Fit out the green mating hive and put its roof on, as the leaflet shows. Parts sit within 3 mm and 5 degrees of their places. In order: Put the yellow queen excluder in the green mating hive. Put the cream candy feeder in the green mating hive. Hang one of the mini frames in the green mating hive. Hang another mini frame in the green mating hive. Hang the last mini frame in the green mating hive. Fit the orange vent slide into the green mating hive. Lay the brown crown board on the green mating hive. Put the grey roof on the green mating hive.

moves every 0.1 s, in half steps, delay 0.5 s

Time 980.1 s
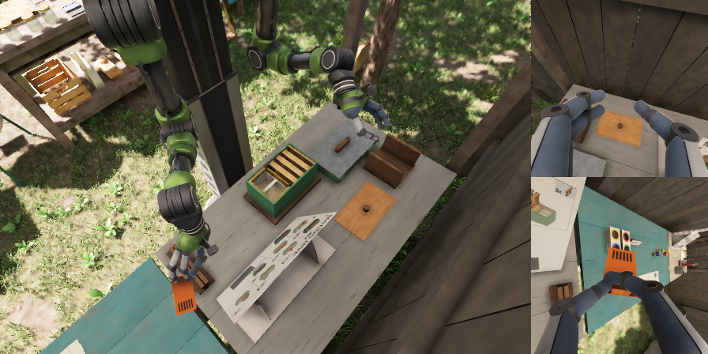C558 R431698300475567430455428448005t500484643i512490641m488521647e416674409 L567673395569557456446500416040t500529646i512472647m488472646e483672494

R554484531492460521500
R555490534493460522500
R555492536493460522500
R556494539493458522500
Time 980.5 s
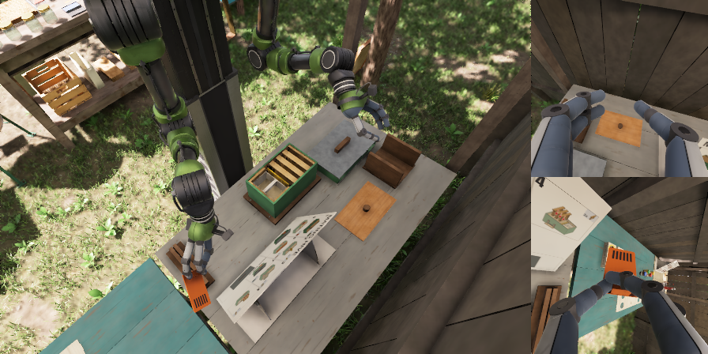C558 R440693302484559421478420445005t500484643i512490641m488521647e414674412 L567673395569557456446500416040t500529646i512472647m488472646e483672494

R556498542494458521500
R558500543494458521500
R556502545494460521500
R555504546493460522500
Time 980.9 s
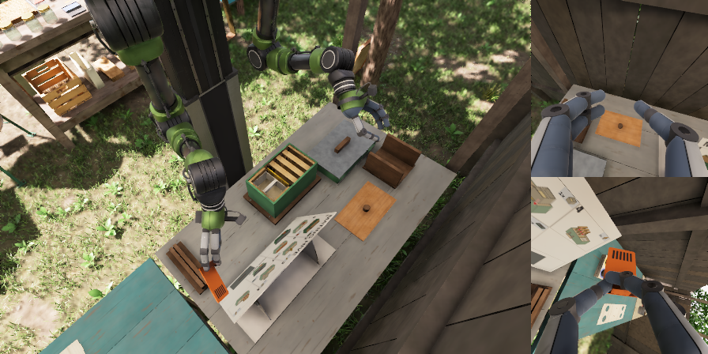C558 R450690307497553415503415447005t500484644i512490641m488521647e410674414 L567673395569557456446500416040t500529646i512472647m488472646e483672494

R555504546493458522500
R557506548493458522500
R557506548494458521500
R558506549494460521500
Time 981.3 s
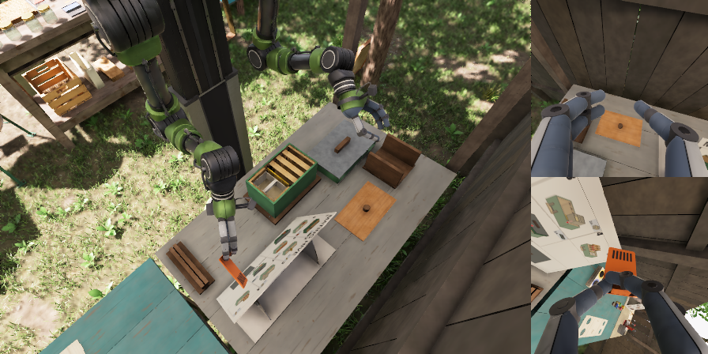C558 R460689313511551415527416453005t500484644i512490641m488521647e406673416 L567673395569557456446500416040t500529646i512472647m488472646e483672494

R558504549493460522500
R558504549492460521500
R560504550490458520500
R560504550490458520500
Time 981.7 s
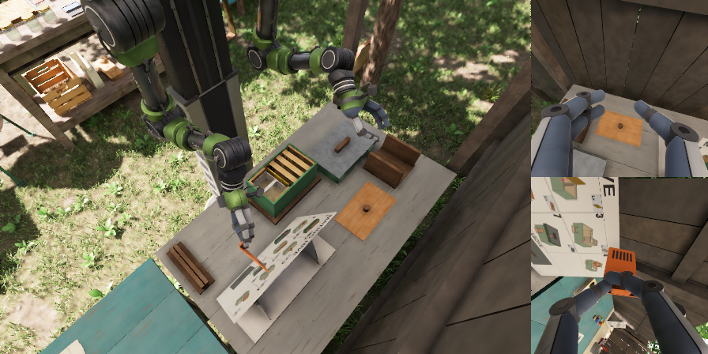C558 R471690321525550417548419466005t500484644i512490641m488521647e403673415 L567673395569557456446500416040t500529646i512472647m488472646e483672494

R560504553489458522500
R560504553489460522500
R561504556487460520500
R561504556487460520500
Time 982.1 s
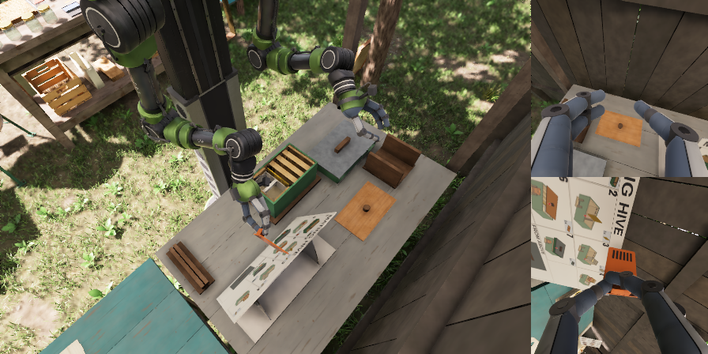C558 R482691329538551423565426483005t500484644i512490641m488521647e401673413 L567673395569557456446500416040t500529646i512472647m488472646e483672494

R560504557486460522500
R560504557486462522500
R558504559485462524500
R558504559483462522500
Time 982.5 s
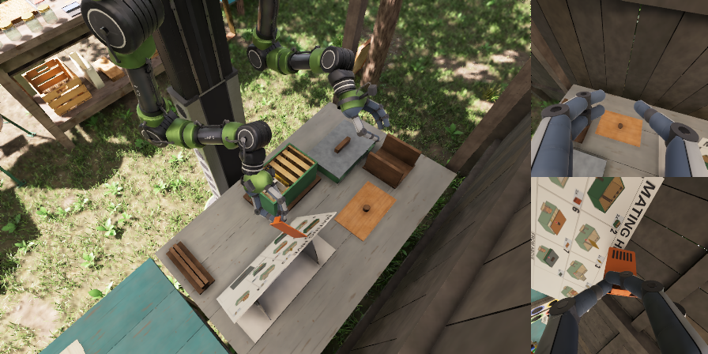C558 R493692338550552430576435505005t500484644i512490641m488521647e401673409 L567673395569557456446500416040t500529646i512472647m488472646e483672494

R558504559483462522500
R557504560483464522500
R557504560480464523500
R552504557480468523500
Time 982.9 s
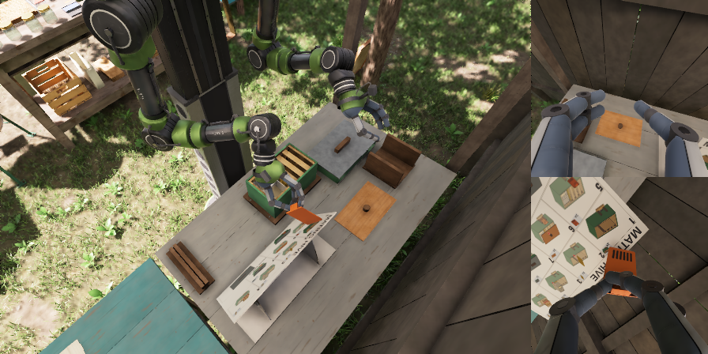C558 R504693348558554439580447528005t500484644i512490641m488521647e404674406 L567673395569557456446500416040t500529646i512472647m488472646e483672494

R544502548483472520500
R531502536489480514500
Rt500514495m500478491
hold
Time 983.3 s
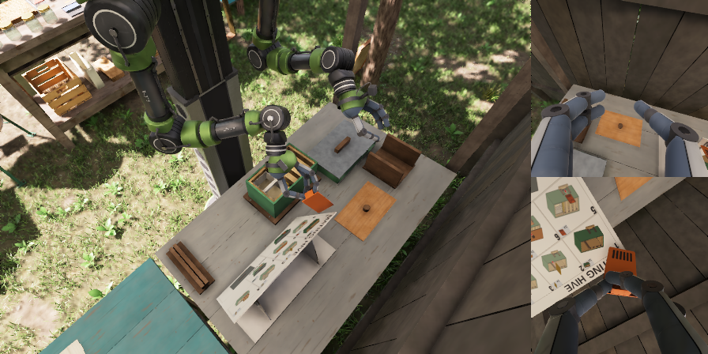C558 R514694358563557447577462551005t500484644i512490641m488521647e409674403 L567673395569557456446500416040t500529646i512472647m488472646e483672494

R498498503
hold
hold
hold
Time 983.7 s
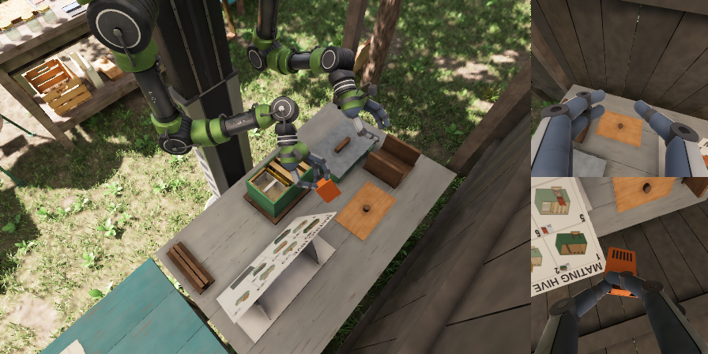C558 R523695367564560452571477567005t500484644i512490641m488521647e415675402 L567673395569557456446500416040t500529646i512472647m488472646e483672494

hold
R497500500
hold
hold
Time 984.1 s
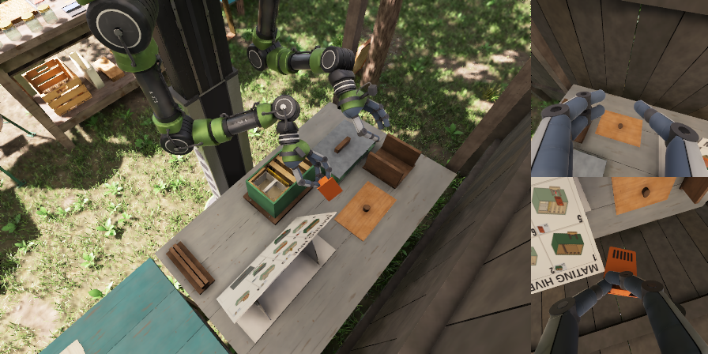C558 R524695368565560453570478568005t500483644i512490641m488521647e416675402 L567673395569557456446500416040t500529646i512472647m488472646e483672494

B498502502
B491508508
R498498503 B482517516
B473526524
R500494517497500500500 B465533532
B459538537
B455540540
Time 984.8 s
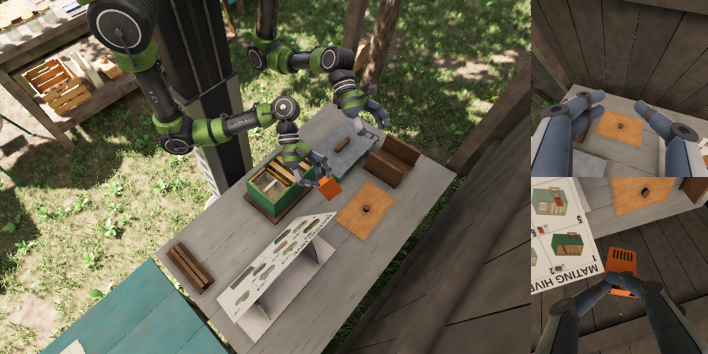C558 R524695368565560453570478568005t500483644i512490641m488521647e416675403 L567673396569557456447500415040t500529646i512472647m488472646e483672494

B454541541
B454541541
R496500492 B458539539
B463534534
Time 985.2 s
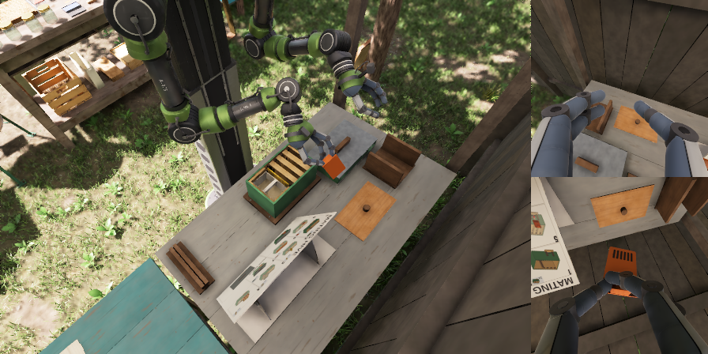C558 R530695393568560459564478574005t500483644i512490641m488521647e419675416 L572673424573557462454500411040t500529646i512472647m488472646e480672512

R498500496 B469528528
B477521521
B487513513
hold
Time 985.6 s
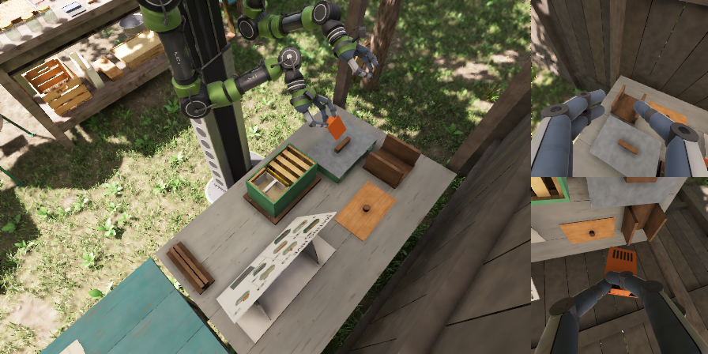C558 R537695432573560467554479581005t500483644i512490641m488521647e423675440 L574673468577557471465500406040t500529646i512472647m488472646e472672543

hold
hold
hold
hold
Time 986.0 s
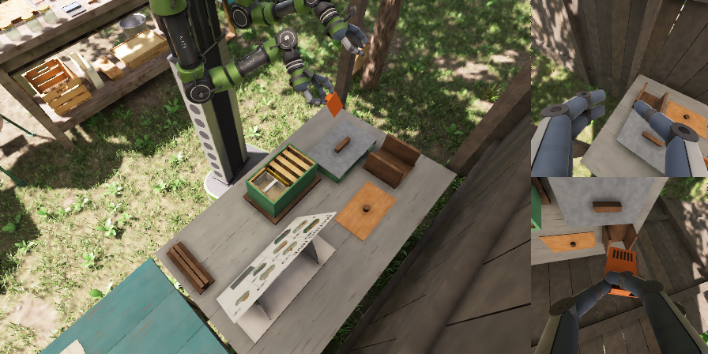C558 R538695457575560473548479585005t500483644i512490641m488521647e424675457 L572672496579557477472500404040t500529646i512472647m488472646e464672564

hold
hold
hold
hold
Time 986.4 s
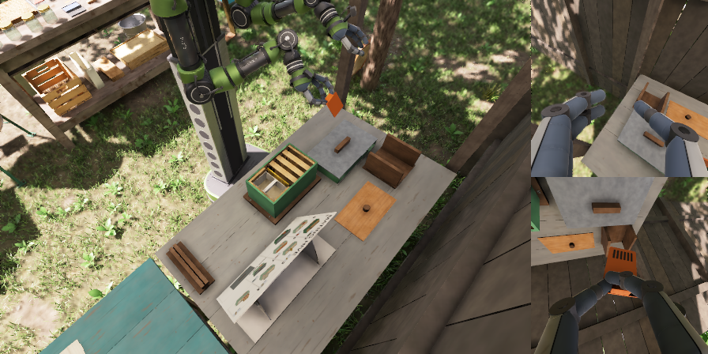C558 R538695455575560474547478585005t500483644i512490641m488521647e424675458 L572673494579557478473500404040t500529646i512472647m488472646e464672565

hold
hold
hold
R478498496499500502500
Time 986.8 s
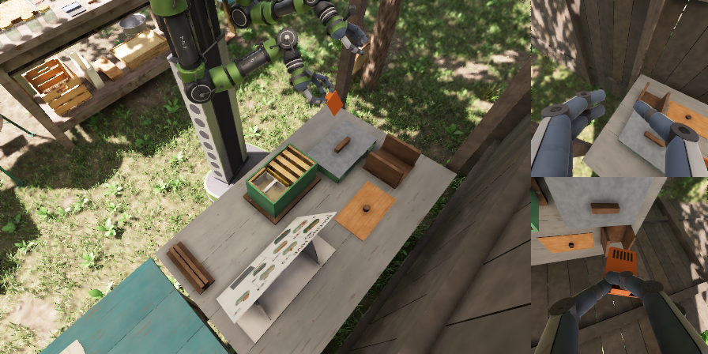C558 R538695457575560473547479586005t500483644i512490641m488521647e425675458 L572672496579557478473500404040t500529646i512472647m488472646e463672566

R454498488498500506500
R424498475496500512500
R401498466494500515500
R386500459492500517500
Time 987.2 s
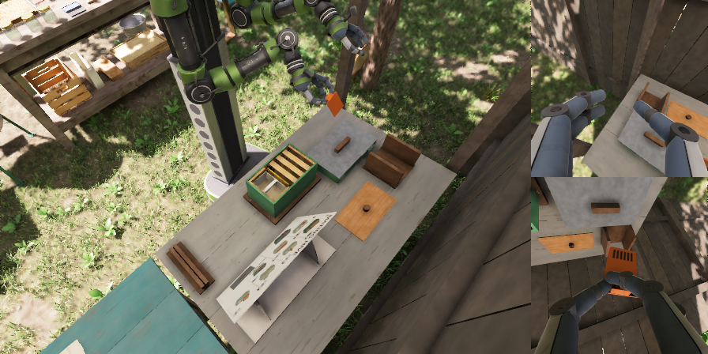C558 R538695456575560473547478585005t500483644i512490641m488521647e425675458 L572673495579557478473500404040t500529646i512472647m488472646e463672565

R380504457493500520500
R381516459493500520500
R384530461492502521500
R392550464492502521500
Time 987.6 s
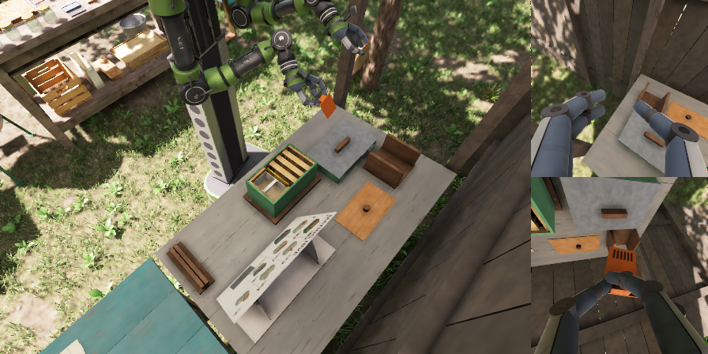C558 R530695454573563473548482586005t500483644i512490641m488521647e420674457 L572673495579557478473500404040t500529646i512472647m488472646e463672565

R401566469492500521500
R414584471492500521500
R424594475492500521500
R434602478493502522500
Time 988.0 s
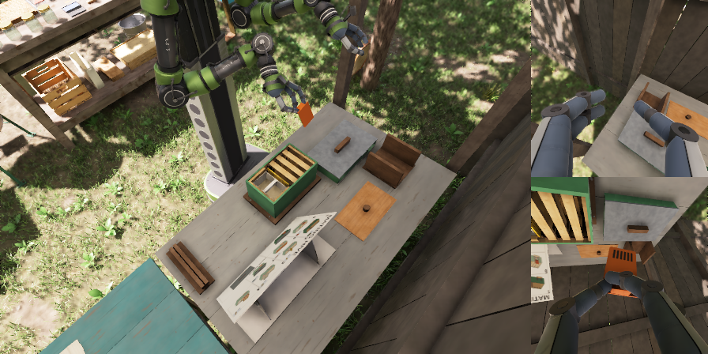C558 R509697446565570470549491586005t500483644i512490641m488521647e404672451 L572673495579557478473500404040t500529646i512472647m488472646e463672565

R442604481493502520500
R455588486495500516500
R466566489496500512500
R479538494
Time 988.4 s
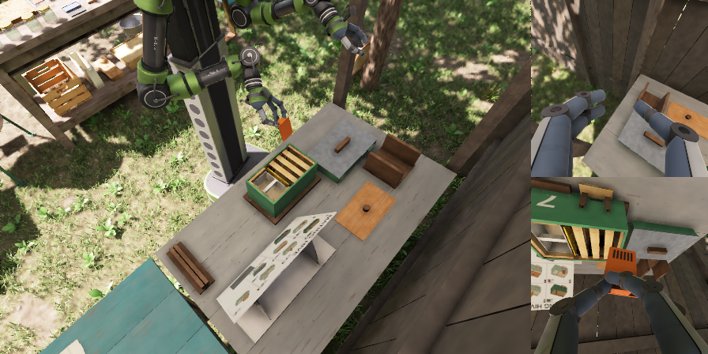C558 R492709441556576466550502587005t500483644i512490641m488521647e390666446 L572673495579557478473500404040t500529646i512472647m488472646e463672565

hold
hold
hold
hold
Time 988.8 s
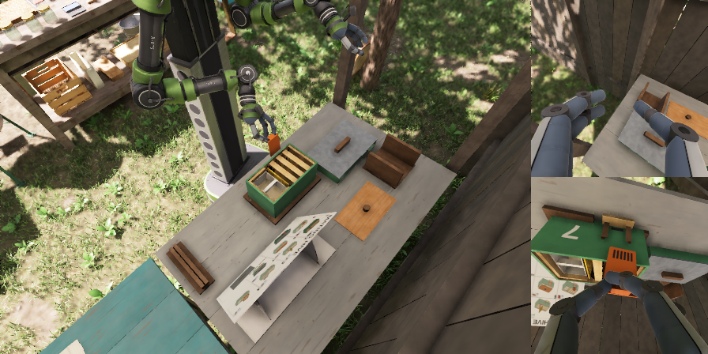C558 R483726437547580463550511586005t500483644i512490641m488521647e387664444 L572673495579557478473500404040t500529646i512472647m488472646e463672565

hold
hold
R502498501
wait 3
R509502492497498500500
R516506482497496500500
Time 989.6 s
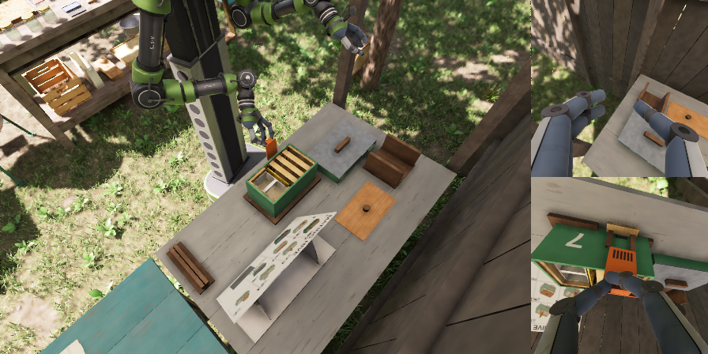C558 R481729437545581462550512586005t500483644i512490641m488521647e386664444 L572673495579557478473500404040t500529646i512472647m488472646e463672565

R520512477497496500500
R518514479497496500500
R512518487
R506522495
R501524498
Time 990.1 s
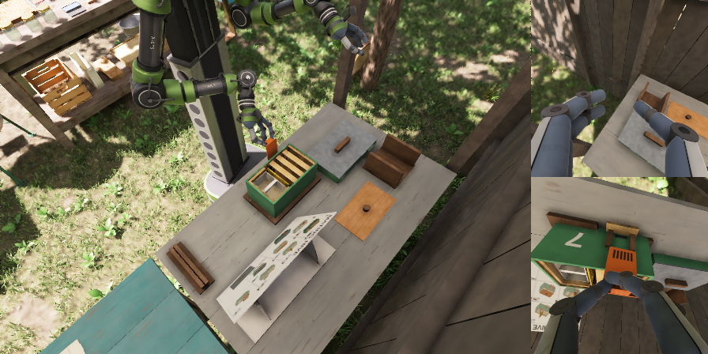C558 R482729436545581462550512586005t500483644i512490641m488521647e387665444 L572673495579557478473500404040t500529646i512472647m488472646e463672565

R499526502
R499530502
R499532502
R500534500502500501500
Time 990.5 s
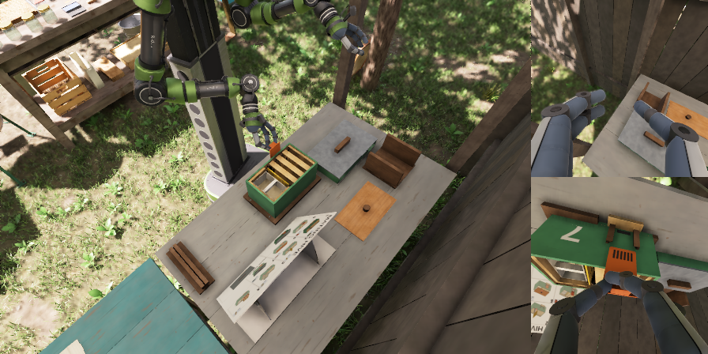C558 R485732433546581462547514587005t500483644i512490641m488521647e387666449 L572673495579557478473500404040t500529646i512472647m488472646e463672565

R500534500
R500534500503500502500
R500532500
R500528500
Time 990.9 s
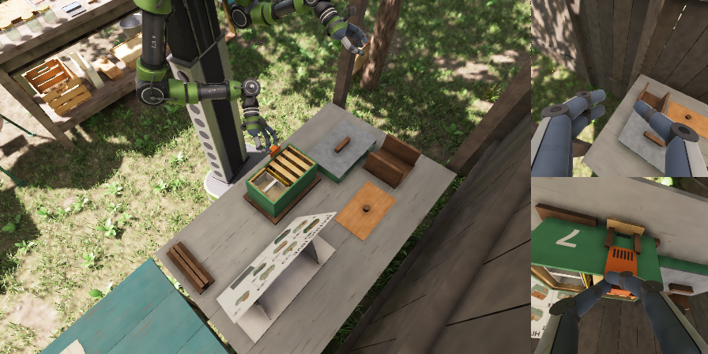C558 R485736433546580462547514587005t500483644i512490641m488521647e389666449 L572673495579557478473500404040t500529646i512472647m488472646e463672565

R500524500
R499522502
R499520502
hold
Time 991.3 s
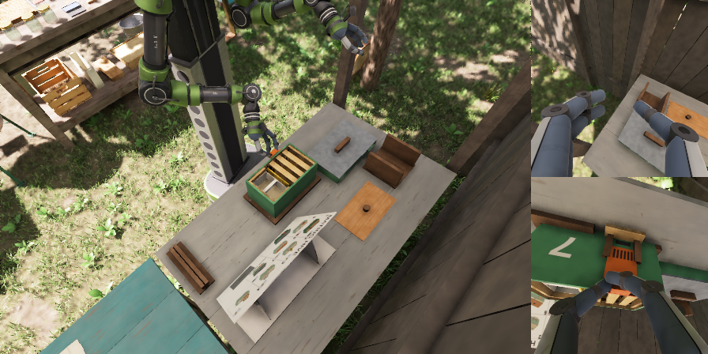C558 R485743432545581463547514587005t500483644i512490641m488521647e391667450 L572673495579557478473500404040t500529646i512472647m488472646e463672565

hold
hold
R500502500t500511496i500497498m500483493
Rt500504499i500499499m500494498
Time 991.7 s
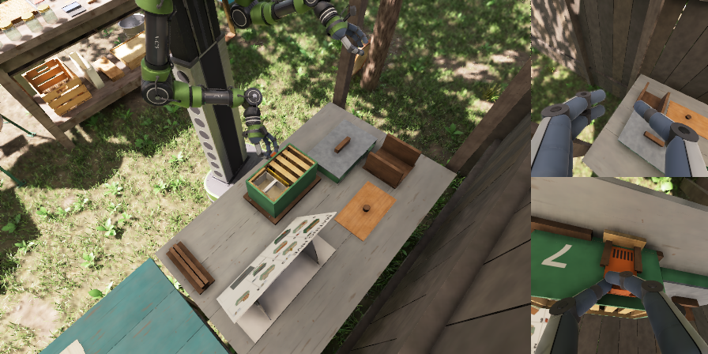C558 R485747432545582463547513587005t500483644i512490641m488521647e392668451 L572673495579557478473500404040t500529646i512472647m488472646e463672565

Rt500499500i500501500m500501500
Rt500498500i500502500m500502500
Rt500497500i500504500m500503500
Rt500496500i500505501m500504500
Rt500490501i500521504m500508500
Rt500492501i500526505m500504500
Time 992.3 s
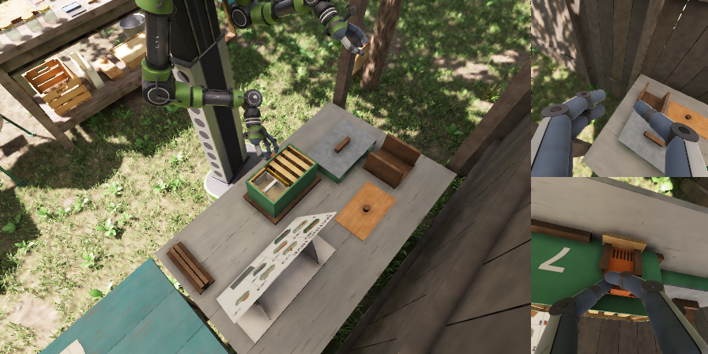C558 R485749432545581463547513587006t500483644i512490641m488522646e393668451 L572673495579557478473500404040t500529646i512472647m488472646e463672565

Rt500496501i500525504m500499500
Rt500497501i500516502m500496500
hold
Rt500497501
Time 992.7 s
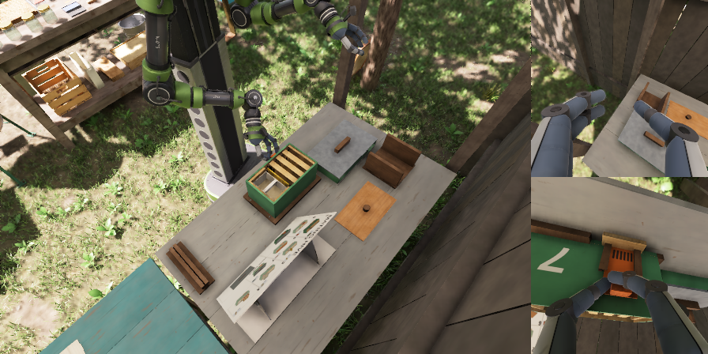C558 R485749432545582463547513587015t500478644i512495641m488526647e393668451 L572673495579557478473500404040t500529646i512472647m488472646e463672565

Ri500502500
Rt500501500
Rt500502500
hold
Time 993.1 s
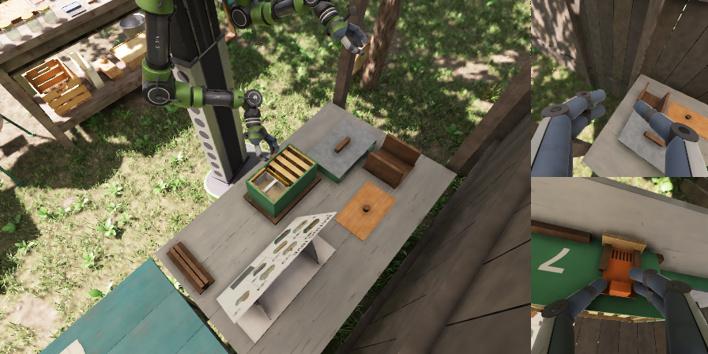C558 R485749433545582463547513587033t500474645i512522646m488526647e393668451 L572672495579557478473500404040t500529646i512472647m488472646e463672565

hold
R491480508 L501512486502500504500
R484460515 L506528469503498510500
R479440522 L510550443505498516500
R480430523t500499500i500501500m500501500 L514568425507496520500
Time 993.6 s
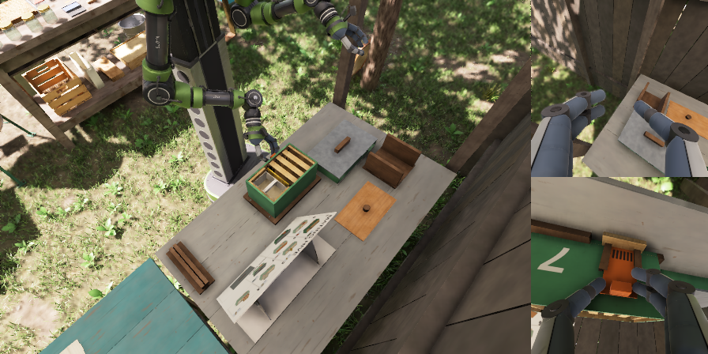C558 R485749432545582463547513587035t500473646i512525646m488525647e393668451 L572673495579557478473500404040t500529646i512472647m488472646e463672565

R490432520505502494500 L516578412508496523500
R505444516509506484500 L518582409508496526500
R518458513515512474500 L518582409508498526500
R526466509518518469500 L517584408508498526500
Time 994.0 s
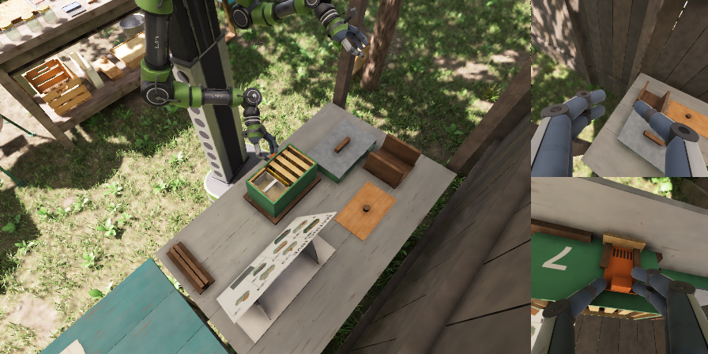C558 R484746433545581463547513587034t500473646i512525646m488525647e391667450 L572675493578559478473500404040t500529646i512472647m488472646e465672565

R528470506521522466500 L515584409508498526500
R529472502521524466500 L515582409508496526500
R527472498519524464500 L515582409507496528500
R526472495518524466500 L517582408507496528500
